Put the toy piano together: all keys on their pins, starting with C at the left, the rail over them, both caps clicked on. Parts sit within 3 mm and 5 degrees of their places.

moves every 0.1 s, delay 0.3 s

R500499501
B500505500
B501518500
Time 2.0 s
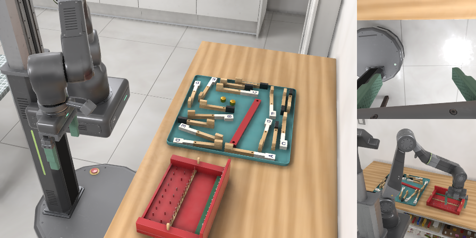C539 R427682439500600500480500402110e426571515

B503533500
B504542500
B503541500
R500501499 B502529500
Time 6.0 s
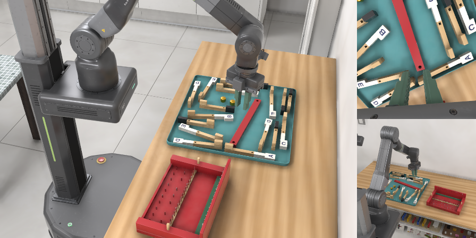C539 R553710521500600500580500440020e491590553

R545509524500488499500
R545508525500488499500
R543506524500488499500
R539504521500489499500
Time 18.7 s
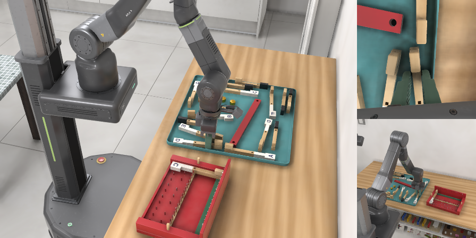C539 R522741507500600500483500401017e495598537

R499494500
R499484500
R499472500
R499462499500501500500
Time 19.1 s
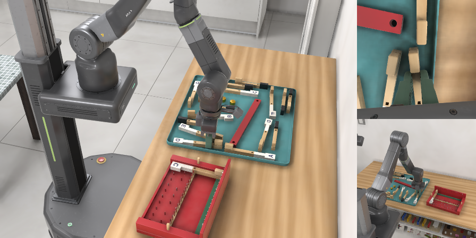C539 R522740507500600500483500401012e495598538

R498458491500503500500
R497461478500504500500
R496471465500505500500
R495483456500505500500
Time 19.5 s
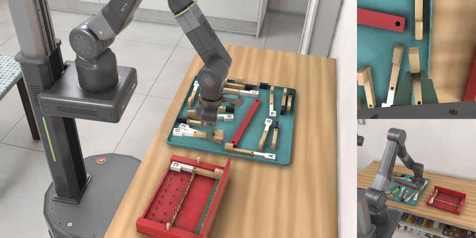C539 R522723504500600500480500402012e485589541

R494493452500505500500
R494501451500505500500
R495504453499505500500
R495505456499505500500
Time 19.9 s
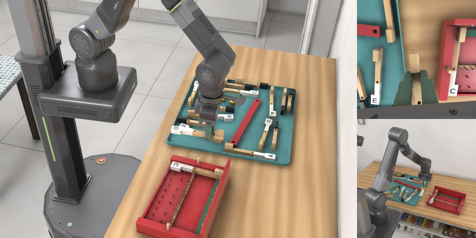C539 R520716487500600500474501404012e479588533

R495503464499504500500
R496501473
R498500485500501500500
R499499495500501500500
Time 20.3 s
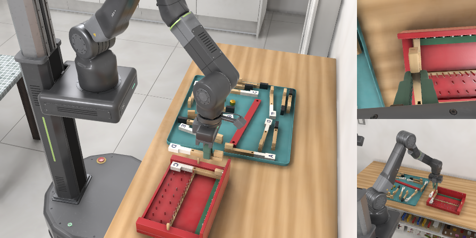C539 R518718468500600500467500406012e480594521

R499499500
hold
hold
hold
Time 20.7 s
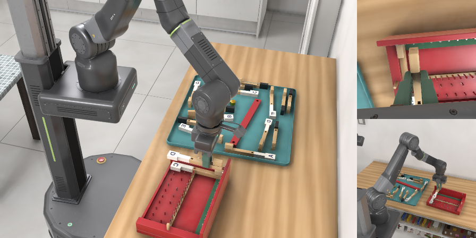C539 R517719463500600500466500406012e480596519

R500510501
R500520501500499500500
R500522501
R499518501
R499514502
R499511501
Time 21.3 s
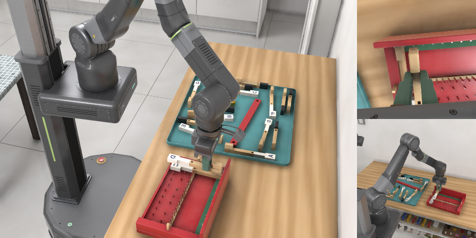C539 R518725463500600500466500406012e483599516

R499509501
R499508501
R499507501
R500507501
